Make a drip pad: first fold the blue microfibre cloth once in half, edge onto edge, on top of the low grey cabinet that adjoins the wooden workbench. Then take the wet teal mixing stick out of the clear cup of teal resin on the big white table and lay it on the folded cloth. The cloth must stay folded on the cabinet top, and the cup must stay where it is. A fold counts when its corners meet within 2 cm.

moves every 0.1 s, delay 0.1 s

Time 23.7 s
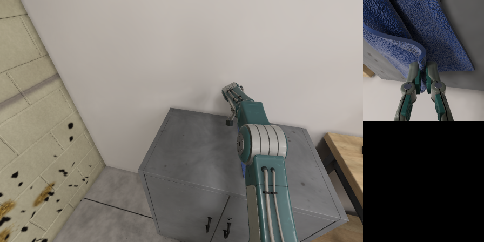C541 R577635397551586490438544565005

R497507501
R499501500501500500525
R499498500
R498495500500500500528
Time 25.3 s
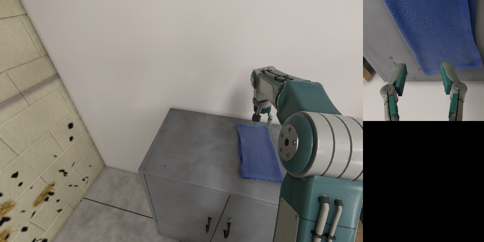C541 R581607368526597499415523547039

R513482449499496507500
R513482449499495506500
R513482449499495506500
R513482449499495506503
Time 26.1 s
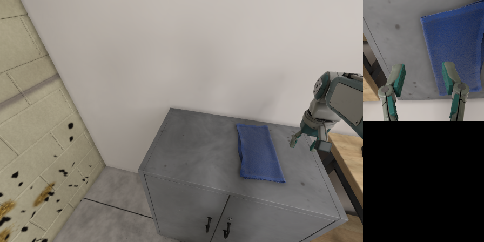C541 R591594327508600500406507535042

R510485459500496505500
R508489470499497504500
R505493483
hold
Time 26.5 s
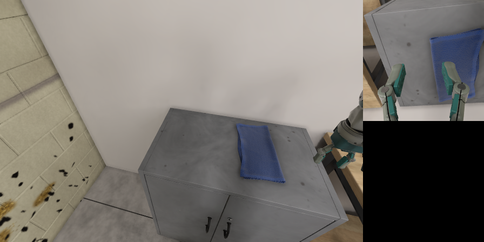C541 R595588309500600501404500528042

hold
hold
hold
hold
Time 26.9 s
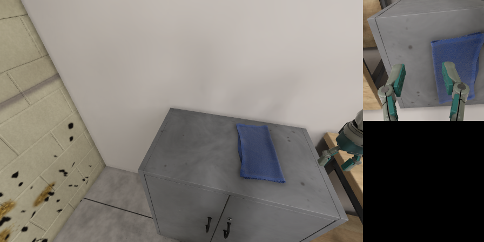C541 R595588309500600500404500528042

R501499499
hold
R501498500
hold
hold
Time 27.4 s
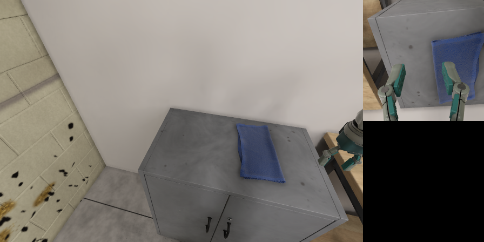C541 R596588309500600500404500528042

R500499499
B495504505
B486511514
B475519524
B466527533
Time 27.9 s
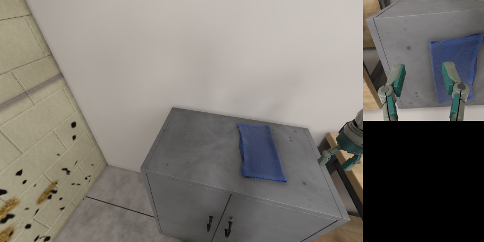C541 R595588309500600500404500528042

B459532540
B454536545
B450537549
B448538551
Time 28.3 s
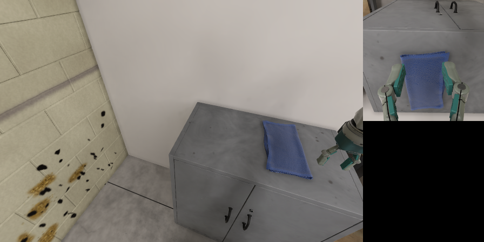C541 R595588309500600500404500528042

B449537550
B452535547
B456532543
B463527537
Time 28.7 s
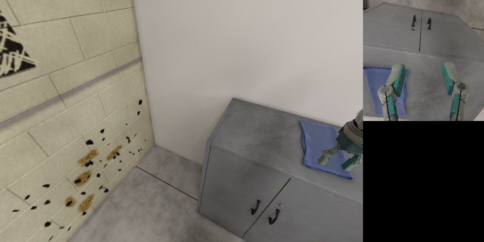C541 R596588309500600500404500528042

B472521529
B482514519
B492507509
B499505506
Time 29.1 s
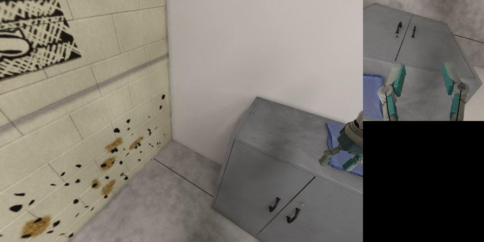C541 R597588309501600500404501528042

B502510512
B501520523
B500531534
B499540544
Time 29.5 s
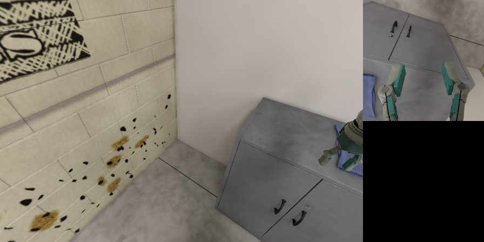C541 R595588309500600500404500528042

B498546553
B497551561
B497555568
B497559573
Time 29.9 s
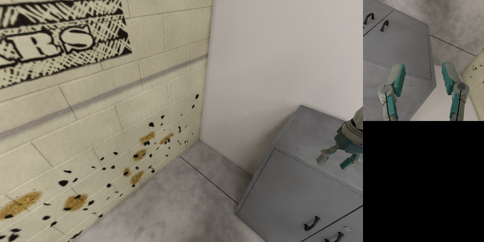C541 R595588309500600500404500528042

B497562576
B496565580
B496566581
B496565579
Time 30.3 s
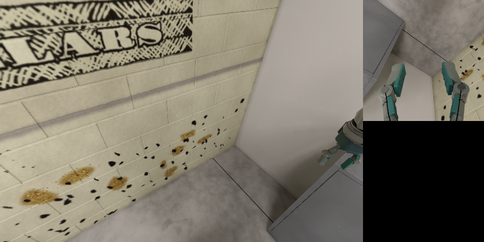C541 R595588309500600500404500528042

B497564578
B497561574
B497556568
B498550561
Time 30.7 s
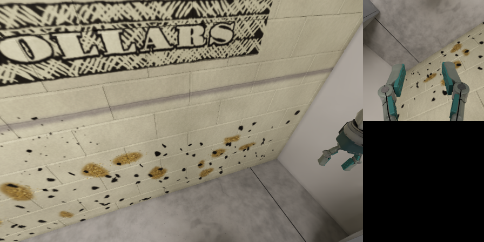C541 R596588309500600500404500528042

B498544554
B499537545
B499529536
B500520526
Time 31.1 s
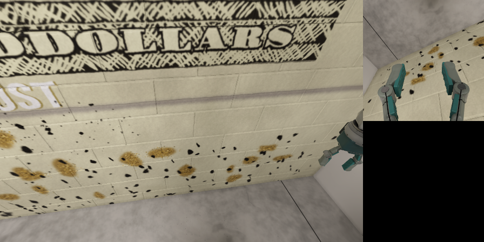C541 R596588309500600500404501528042

B500512515
B501505506
B504505505
B507510511
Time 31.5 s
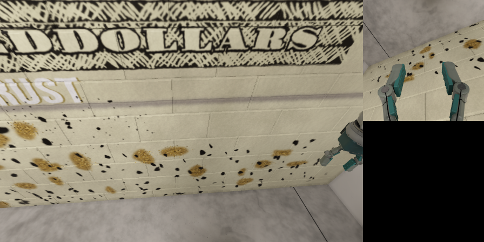C541 R597588309500600500404500528042

B511518518
B515525526
B520531533
B523536539
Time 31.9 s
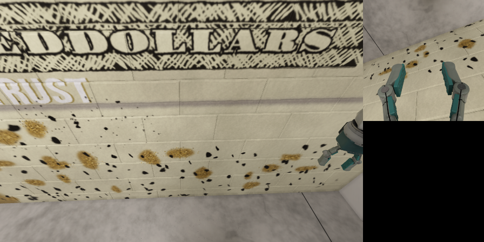C541 R595588309500600500404500528042

B525541544
B527546549
B530549554
B532553559
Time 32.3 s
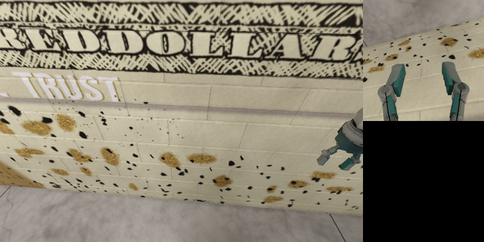C541 R595588309500600500404500528042

B534557562
B535559564
B536561566
B536562567
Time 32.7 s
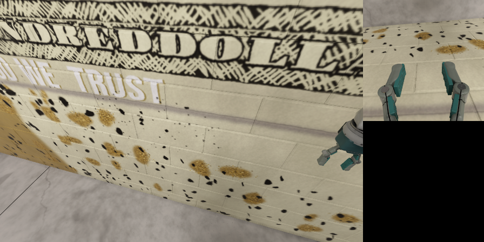C541 R595588309500600500404500528042

B536563567
B536562567
B536561567
B535559564
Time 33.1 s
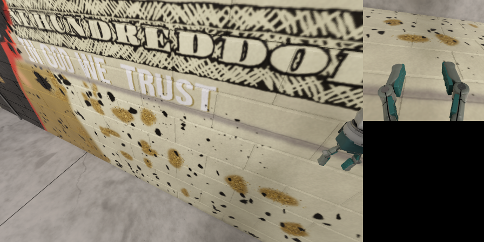C541 R595588309500600500404500528042

B534558562
B532554558
B530550555
B527546551
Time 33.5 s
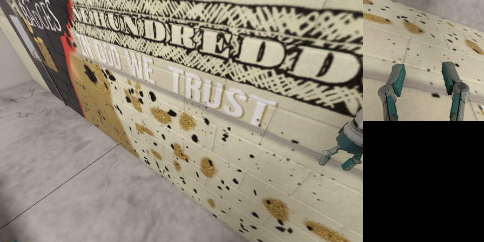C541 R596588309500600500404500528042

B525541546
B522536540
B519530533
B515524526
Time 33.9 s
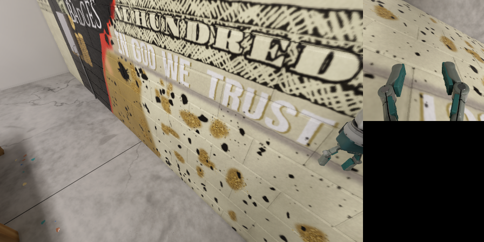C541 R596588309500600500404500528042

B512518520
B508511513
B504505506
B503502503
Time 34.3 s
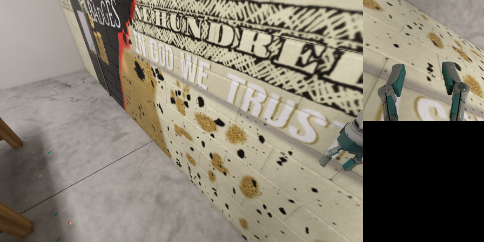C541 R596588309500600500404500528042

B507503506
B514506511
B521510517
B527513523
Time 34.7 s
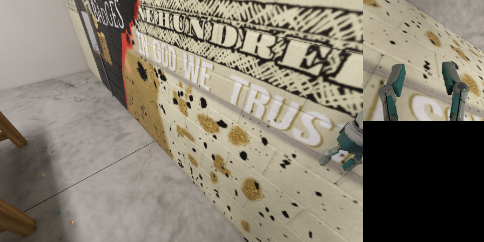C541 R596588309500600500404500528042

B532515528
B537517531
B543520536
B547522540
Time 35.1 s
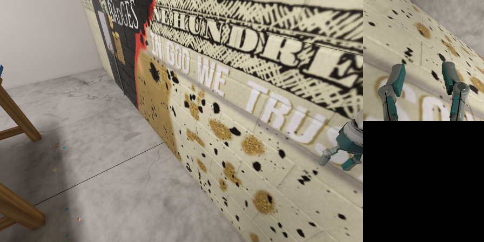C541 R595588309500600500404500528042

B551524544
B555526547
B558527549
B561529553
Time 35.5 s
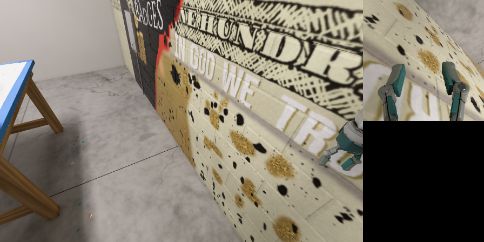C541 R595588309500600500404500528042

B564531555
B565532556
B565532557
B566532558
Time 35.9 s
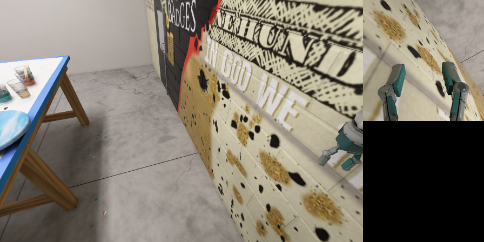C541 R595588309500600500404500528042

B566532557
B566532556
B564531555
B562530554
